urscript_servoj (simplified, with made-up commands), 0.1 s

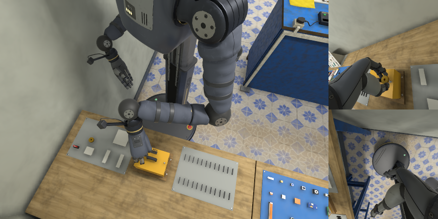R joints -45 9 0 122 39 -75 95, 175 -112 71, 9 92 -37, -8 -36 -93, 96, tips 15 -12 123, 21 106 124, 4 106 125, -13 107 122, -28 104 102. L joints 4 24 -40 117 -17 -109 94, 388 210 127, 0 0 -100, -54 -84 0, 16, tips 15 -31 124, 24 -62 125, 6 -62 125, -10 -42 56, -22 -41 51. Torso joints 875. Base. Camera 424 392 847, -31 -30 -90, -68 73 -1
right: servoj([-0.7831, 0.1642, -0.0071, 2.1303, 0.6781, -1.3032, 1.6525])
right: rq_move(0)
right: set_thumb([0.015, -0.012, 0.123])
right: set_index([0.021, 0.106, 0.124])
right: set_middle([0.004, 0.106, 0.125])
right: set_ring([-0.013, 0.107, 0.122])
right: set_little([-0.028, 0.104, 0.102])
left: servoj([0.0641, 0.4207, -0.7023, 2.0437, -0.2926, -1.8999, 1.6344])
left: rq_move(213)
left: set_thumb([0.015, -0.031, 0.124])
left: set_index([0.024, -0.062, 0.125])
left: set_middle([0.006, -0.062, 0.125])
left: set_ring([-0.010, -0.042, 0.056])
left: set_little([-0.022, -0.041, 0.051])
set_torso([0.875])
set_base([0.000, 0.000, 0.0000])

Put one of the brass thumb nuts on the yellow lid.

right: servoj([-0.7837, 0.1638, -0.0074, 2.1307, 0.6771, -1.3030, 1.6528])
left: servoj([0.0624, 0.4197, -0.7059, 2.0362, -0.3007, -1.8973, 1.6392])
left: rq_move(251)
left: set_thumb([0.017, -0.045, 0.120])
left: set_index([0.023, -0.054, 0.123])
left: set_middle([0.006, -0.056, 0.123])
left: set_ring([-0.011, -0.042, 0.056])
left: set_little([-0.021, -0.041, 0.051])
set_base([0.000, 0.000, 0.0003])
